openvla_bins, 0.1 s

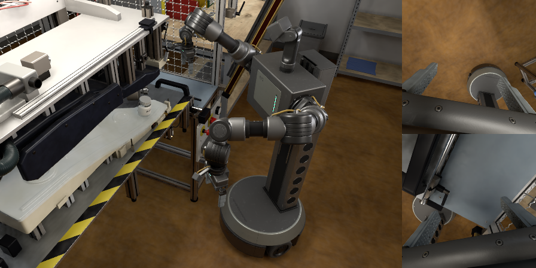R -81 -392 1976, -3 76 65, -37 -61 70, 110. L 51 218 1268, -3 76 65, -37 -61 70, 110. Camera 2010, 3 -76 -65

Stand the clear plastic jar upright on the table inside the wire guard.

128 133 132 128 128 128 255 128 133 133 128 128 128 255
